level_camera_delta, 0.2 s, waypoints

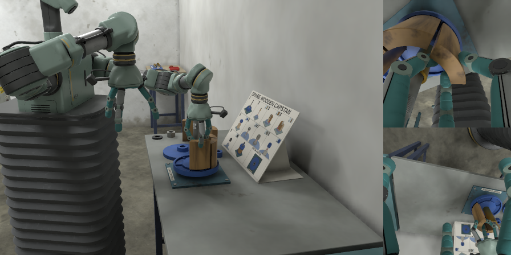R -180 272 951, 0 100 0, 12 0 99, 142, tips 0 -82 147, 71 41 147, -71 41 147. L 26 438 1218, 0 100 4, 17 4 -98, 28, tips 0 26 147, 16 -12 148, -16 -12 147. Base. Camera 599, 0 30 95, 100 0 0

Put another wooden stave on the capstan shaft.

R500500500500500500500 L500513502500499500486t500482492i500512498m502513497 B500500500
